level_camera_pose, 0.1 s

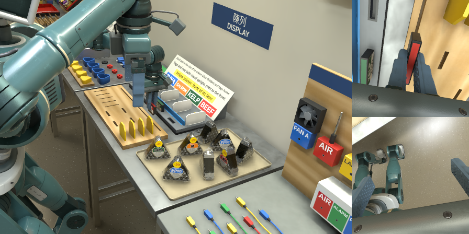R -67 313 652, 0 100 0, 25 0 -97, 110. L -53 645 1191, -1 100 0, -87 -1 -49, 11. Base. Camera 725, 3 50 86, 100 -7 0
R483578413500600500525500403110 L487661548499600500413499451011 B500500500

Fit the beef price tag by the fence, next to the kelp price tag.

L500663546500600500413500451000
